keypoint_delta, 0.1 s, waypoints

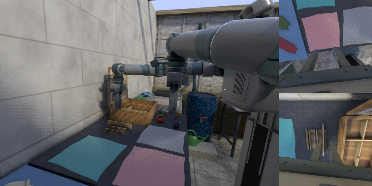R -131 282 895, 0 100 -1, 43 0 90, 26. L 132 181 500, 0 100 0, 30 0 95, 59. Base. Camera 409, 1 19 98, 100 -4 0

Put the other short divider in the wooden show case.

R492557488503500499496500502 L500500500 B500500500
